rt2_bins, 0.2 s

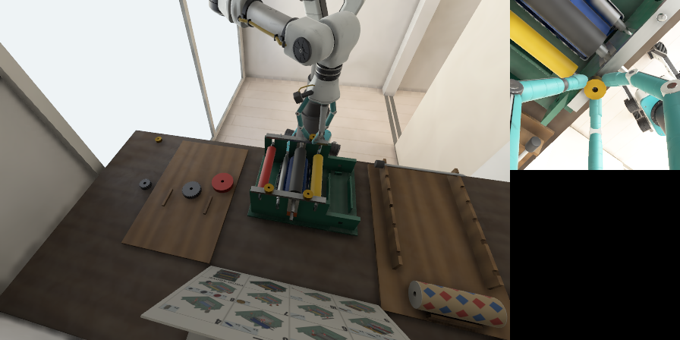R 539 133 145, 0 0 -100, -89 -46 0, 19, tips 0 -16 198, 14 7 198, -13 8 198. Base. Camera 1083 241 644, -54 -32 -77, -47 88 -4

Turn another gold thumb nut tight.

0 128 128 128 128 128 96 211 128 128 128 128 128 128 128 128 128 128 128 128
